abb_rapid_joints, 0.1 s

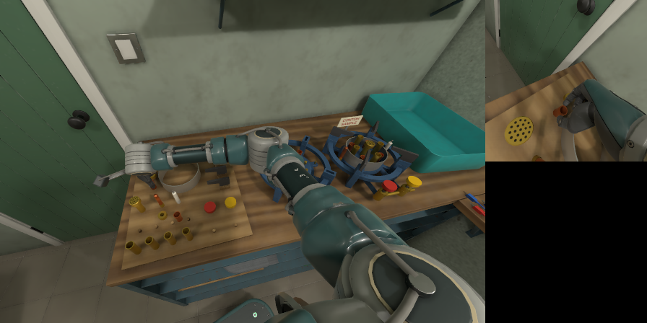R joints 73 17 -87 85 41 -69 66, 618 74 47, -1 0 -100, 99 17 -1, 13, tips 15 27 125, 16 67 126, 6 44 74, -10 40 66, -21 39 59. Torso joints 724. Base. Head -28 48. Camera 124 -39 583, 59 -31 -75, -47 -88 0
MoveAbsJ [72.8,16.9,-86.7,84.8,40.6,-69.0,65.5], vmax, fine, tool0;
g_MoveTo 13.3;
Set_thumb [15.4,26.9,124.6];
Set_index [15.6,66.6,125.7];
Set_middle [6.2,43.8,74.3];
Set_ring [-9.7,40.5,65.9];
Set_little [-21.4,38.9,59.4];
Set_torso [723.7];
Set_base [0.0,0.0,0.0];
Set_head [-28.0,48.0];

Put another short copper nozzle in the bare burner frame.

MoveAbsJ [71.7,16.8,-87.0,84.3,39.4,-68.2,65.9], vmax, fine, tool0;
g_MoveTo 6.6;
Set_thumb [15.4,31.7,124.7];
Set_index [15.6,60.8,125.7];
Set_ring [-9.7,40.1,65.4];
Set_little [-21.3,38.9,59.0];
